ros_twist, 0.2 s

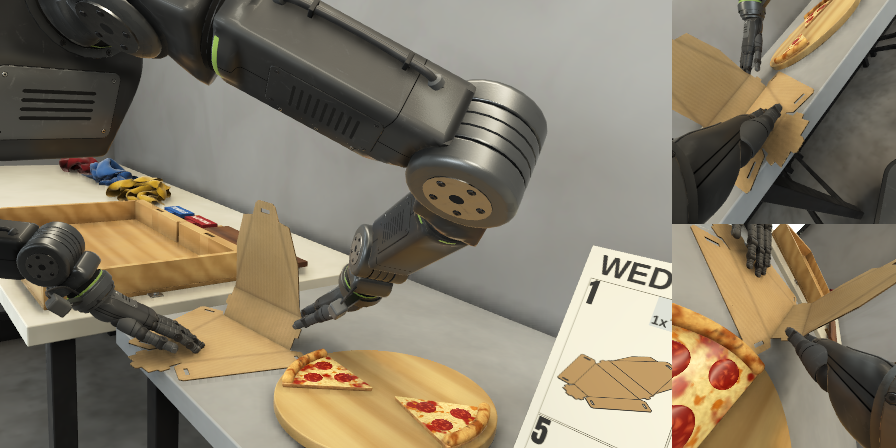R 434 -175 821, 26 -3 -96, 17 98 2, 25, tips 47 87 63, 18 120 82, 4 129 86, -15 122 82, -34 103 71. L 232 31 784, 6 -3 -100, -85 52 -6, 25, tips 46 -87 63, 23 -120 81, 3 -130 85, -15 -122 81, -34 -104 71. Base. Camera -243 -665 1190, 78 59 -21, 61 -79 7

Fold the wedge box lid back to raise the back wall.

right_twist: {linear: {x: -0.095, y: 0.012, z: 0.008}, angular: {x: 0.00, y: 0.00, z: 0.00}}
right_gripper: {position: 0.025}
right_thumb: {thumb_x: 0.000, thumb_y: 0.000, thumb_z: 0.000}
right_index: {index_x: 0.005, index_y: -0.003, index_z: 0.005}
right_middle: {middle_x: 0.000, middle_y: 0.000, middle_z: 0.000}
right_ring: {ring_x: 0.000, ring_y: 0.000, ring_z: 0.000}
right_little: {little_x: 0.000, little_y: 0.000, little_z: 0.000}
left_twist: {linear: {x: 0.000, y: 0.000, z: 0.000}, angular: {x: 0.00, y: 0.00, z: 0.00}}
left_gripper: {position: 0.011}
left_thumb: {thumb_x: 0.000, thumb_y: 0.000, thumb_z: 0.000}
left_index: {index_x: 0.000, index_y: 0.000, index_z: 0.000}
left_middle: {middle_x: -0.003, middle_y: 0.007, middle_z: 0.000}
left_ring: {ring_x: 0.000, ring_y: 0.000, ring_z: 0.000}
left_little: {little_x: 0.000, little_y: 0.000, little_z: 0.000}
cmd_vel: {linear: {x: 0.000, y: 0.000}, angular: {z: 0.00}}
